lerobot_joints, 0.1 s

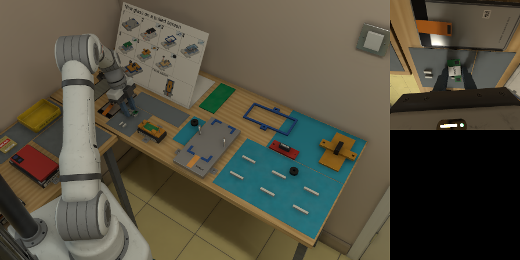R joints -56 49 88 -13 53 -51, 418 453 19, 7 -22 -97, 91 42 -3, 31. Torso joints 472. Camera 26 -551 1063, 38 55 -75, 80 -61 -4
{"j1.pos": -55.8, "j2.pos": 48.5, "j3.pos": 87.7, "j4.pos": -13.2, "j5.pos": 52.9, "j6.pos": -50.6, "grip.pos": 28, "t1.pos": 472.5}

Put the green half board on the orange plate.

{"j1.pos": -55.7, "j2.pos": 48.5, "j3.pos": 87.8, "j4.pos": -13.2, "j5.pos": 52.9, "j6.pos": -50.6, "grip.pos": 20, "t1.pos": 472.5}
